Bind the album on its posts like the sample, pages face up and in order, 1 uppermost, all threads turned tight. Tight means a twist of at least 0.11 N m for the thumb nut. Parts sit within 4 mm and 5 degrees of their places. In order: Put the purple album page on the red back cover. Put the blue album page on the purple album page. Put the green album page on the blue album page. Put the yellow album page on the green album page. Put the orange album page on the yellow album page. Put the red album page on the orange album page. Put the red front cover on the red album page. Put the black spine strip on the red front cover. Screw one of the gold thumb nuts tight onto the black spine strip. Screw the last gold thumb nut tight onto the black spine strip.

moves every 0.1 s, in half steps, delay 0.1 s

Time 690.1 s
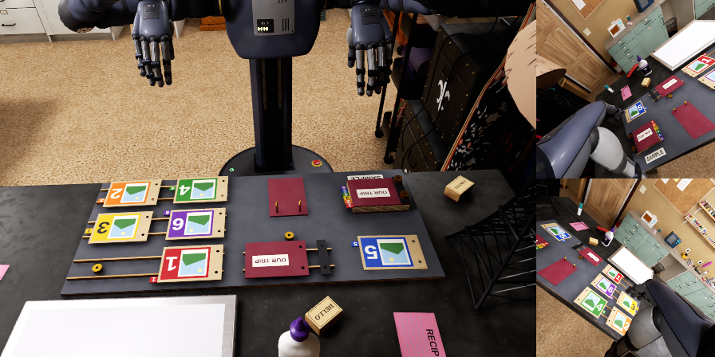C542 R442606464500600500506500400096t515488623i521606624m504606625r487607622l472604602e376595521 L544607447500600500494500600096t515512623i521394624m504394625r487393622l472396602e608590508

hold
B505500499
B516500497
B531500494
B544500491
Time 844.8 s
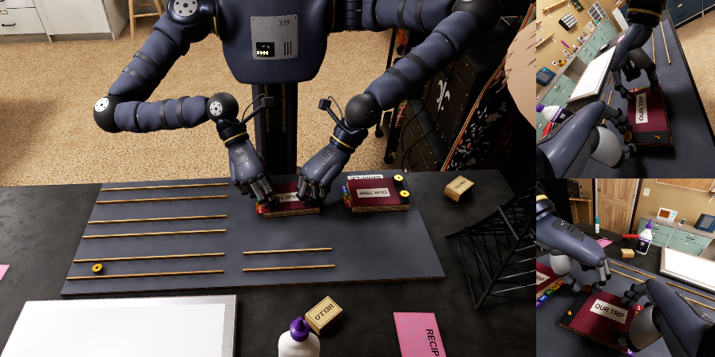C542 R496668425543590499505497400048t515516624i524578625m506578625r490540566l479539559e398642473 L521667420500600500580500560022t515472624i523435625m506434625r490460565l479461559e606585465

L498502494500458500500
L499502493500468500500
Rm498503503 L499502496500482500500
hold
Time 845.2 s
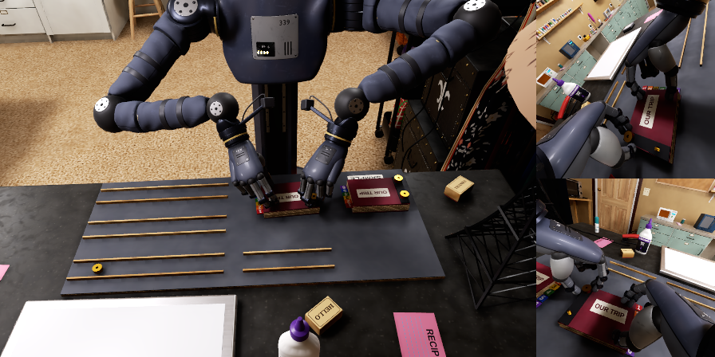C542 R496668425542591499505497400048t515516624i524578625m507578625r490540566l479539559e398642473 L521667420500600500561500580022t515472624i523435625m506434625r490460566l479461559e607589464

hold
Lt500498500i500503500m500503500
L502502499500502500500t500496500i500504500m500505500
L502502499500506500500i500504500
L500502497502512499500t500497500i500503500m500503500
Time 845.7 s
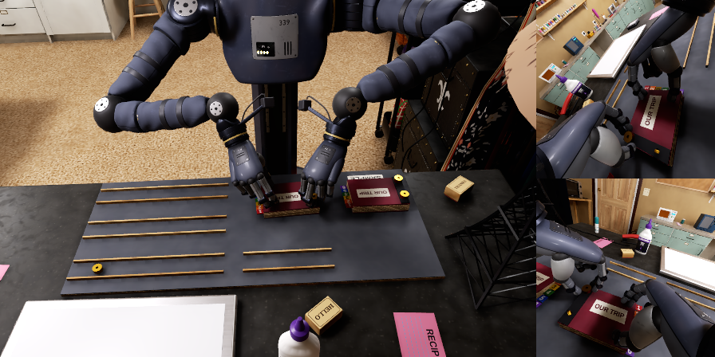C542 R496668425542591499505497400047t515516624i524578625m507578625r490540566l479539559e398642473 L521668420500600500560500580018t515470624i524437625m506437625r490460566l479461559e607589464

L500502497502526499500i500502499e497478503
L500502500500542500500t501485495i499508497m499507496r500500498l500499499
L502502499500548500500t503475490i498512495m499512494r500500497l500500497
Rm497504502 L500502497501548502500i498512496l501500497e494488500
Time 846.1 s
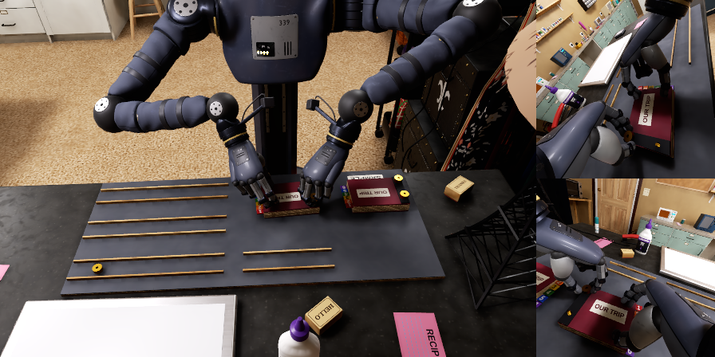C542 R496668425543591499505497400047t515516624i524578625m507578625r490540566l479539559e398642473 L521668420501600500577500563011t515466623i524439625m506440625r490460565l479461559e606585465

L499500496500550500500i498513496r500500497l501500497
L499500496500552500500t502479491r500500497l501499498
L500500497500554500500t501480492i498512496m500509496l500500498
L499500498500556500500t501482493i497510496m500508497r500500497l500500498
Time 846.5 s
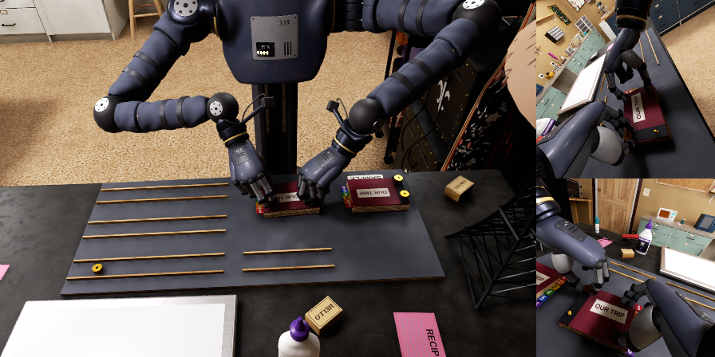C542 R496668425542591499505497400047t515516624i524578625m506578625r490540566l479539559e398642473 L521668420500600500595500530009t516465623i524440625m506441624r490460561l479460555e608593464

L499500498500568500500t501485494i497509496m500507497l500500498e482546481
L500502497500586500500t501486495i498508497m500506497r500499497l500499498
Rm498504502 L500502497500598500500t501487495m500506497
L500500497500602500500t501486495i499509497r499499498l500499499e427524457
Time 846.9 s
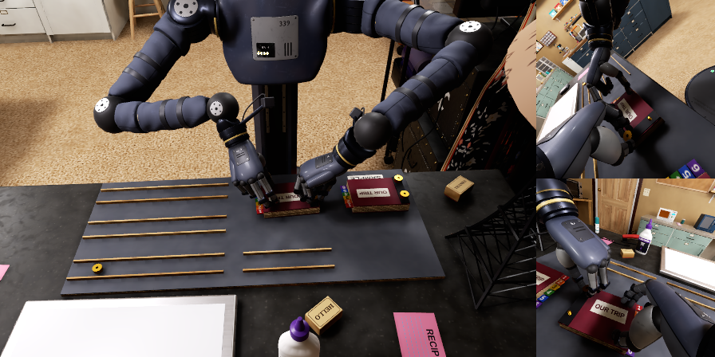C542 R496668425543591499505497400047t515516624i524578625m506578625r490540566l479539559e398642473 L521668420500600499599500483010t515465623i523439625m506441624r491460558l479460553e604601460

L499500498502604499500t501484494i498511497m500508497r499499499l500499499
L499502498502606499500t501481493i498512496m500510496
Rm499504503 L500502500500606500500t502479492r500499499l500499499e403500467
L502500499499606498500r500499499
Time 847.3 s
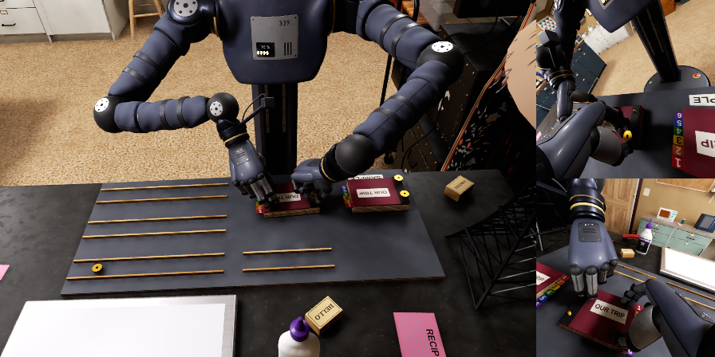C542 R496668425543591499505497400047t515516624i524578625m506578625r490540566l479539559e398642473 L521668420499600500549500413010t515465623i524440625m506441624r490458557l478459551e581606450

L502500499499606498500t502481492i498510496m500508496
L502500499500604497500t502482493e426490487
L502500499500586497500t502484494i498509497m500507497r500499500
L500500497499558498500i498508497
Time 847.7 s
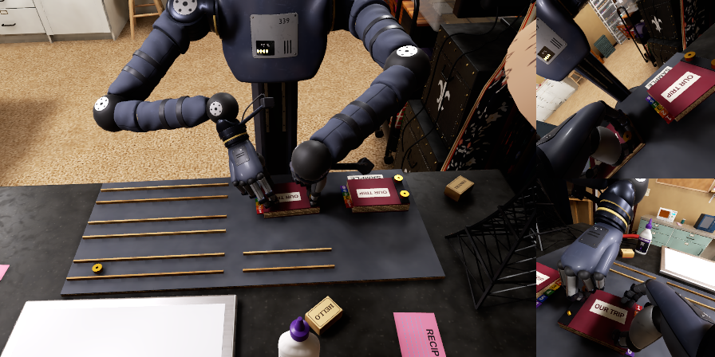C542 R496668425543590499505497400047t515516624i524578625m507578625r490540566l479539559e398642473 L521668420500600500474500404010t514466623i524441625m506441624r490458556l478458551e565604447

L503500497500532500500
hold
Rm497504503
hold
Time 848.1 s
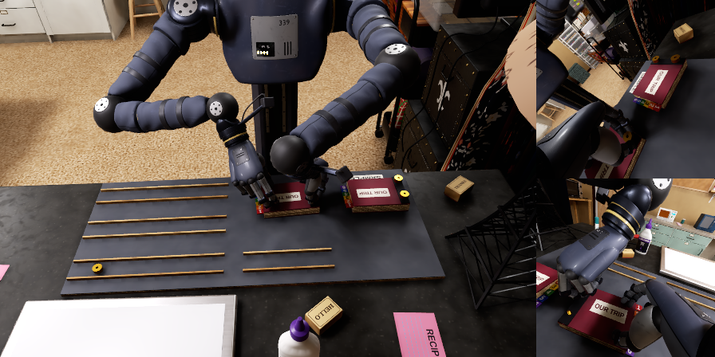C542 R496668425543591499505497400047t515516624i524578625m507578625r490540566l479539559e398642473 L521668420499600500454500411010t514466623i524440625m506441625r490457556l478458551e564604447

Lt502485494i498507497m500506497
Rm497504502 Lt501493498i499503499m500503499
L502500499500496500500t501500500i501500500m500499500
L502500499500466500500t500501500i501498500m500498500
L503500497500424500500t500502500i500497500m500497500e535506501
L502500496500400500500t500502500i500497500m500497500
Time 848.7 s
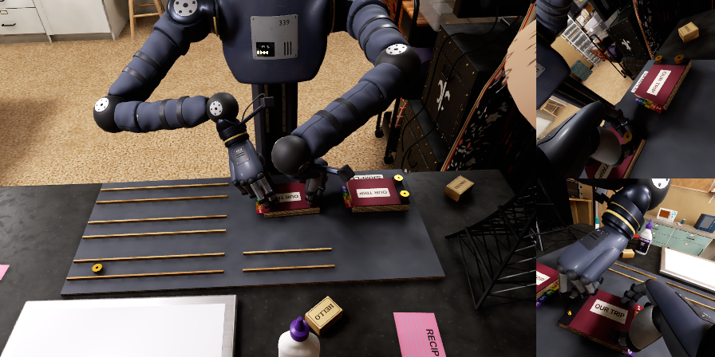C542 R496668425543590499505497400048t515516624i524578625m506578625r490540566l479539559e398642473 L521668420500600500463500407013t514468624i524439625m505440625r490457556l478458551e565604447

L502500496500392500500e577508513
L502502499501390502500
Rm498503502e503504503 L500500497500390503500e597498528
L500500497500390503500
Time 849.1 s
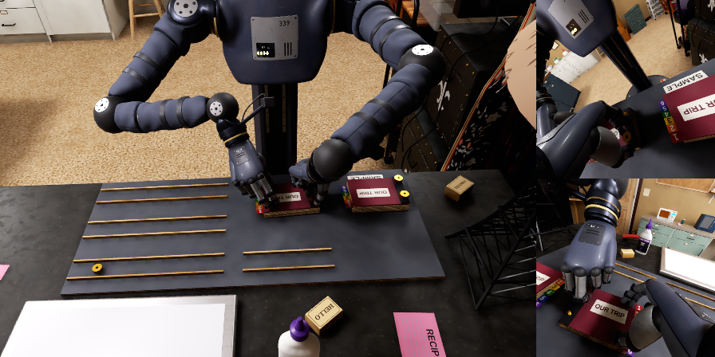C542 R496668425543590499505497400047t515516624i524578625m506578625r490540566l479539559e398642473 L521668420501600499548499412018t514470624i524436625m506436625r490457556l478458551e586605451

L499500498501390502500e599486542
L500502500501390502500
L499500498498390501500e576464546
Rm499503503 L499500498500404503500e552450537
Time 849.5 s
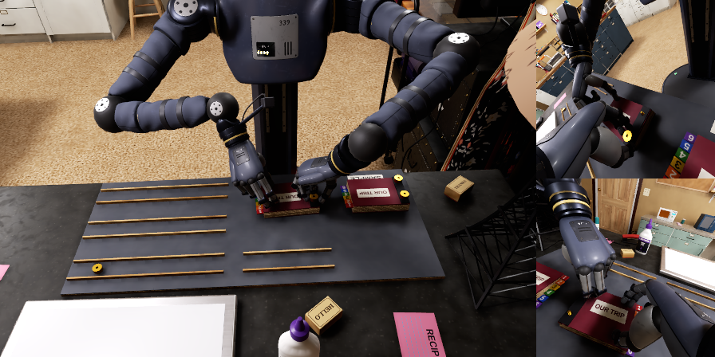C542 R496668425543590499505497400047t515516624i524578625m506578625r490540566l479539559e398642473 L522668420502600500597498475018t514470624i524436625m506436625r490457556l478458551e604600460

L499498498500422503500i499501500e526438525
L499500498500434503500
L499502498501440502500e485422507
Rm498504502 L499502498500446500500e473422502
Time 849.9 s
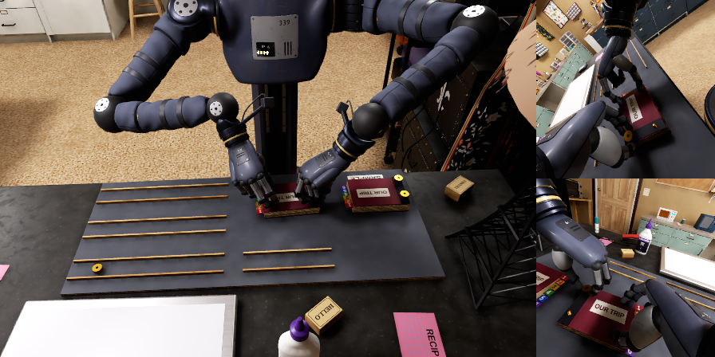C542 R496668425543591499505497400047t515516624i524578625m507578625r490540566l479539559e398642473 L521668420500600500594500533018t514470624i524437625m506436625r490457556l478458551e606586464

L499500498500454500500e477446501
L500502500501456502500e493484501
L502502499501456502500e508518501
L499502496500458500500e517538499
